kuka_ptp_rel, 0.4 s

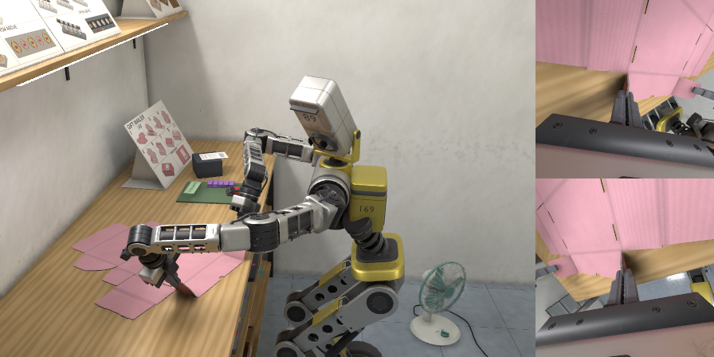R joints 98 4 -91 110 -103 62 132, 327 164 58, 19 50 -85, -30 -79 -53, 2. L joints 110 64 -118 57 -50 103 -27, 433 445 58, -18 -50 -85, -30 -79 53, 2. Torso joints 230. Base. Camera -35 1635 863, 16 -91 -37, -98 -18 0

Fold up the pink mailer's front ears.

R: PTP_REL {A1 -0.62, A2 13.61, A3 0.46, A4 10.43, A5 5.35, A6 -2.44, A7 -12.47}
R: GRIP(0.0)
L: PTP_REL {A1 6.77, A2 14.88, A3 1.31, A4 28.89, A5 -3.58, A6 -8.17, A7 22.75}
L: GRIP(0.0)
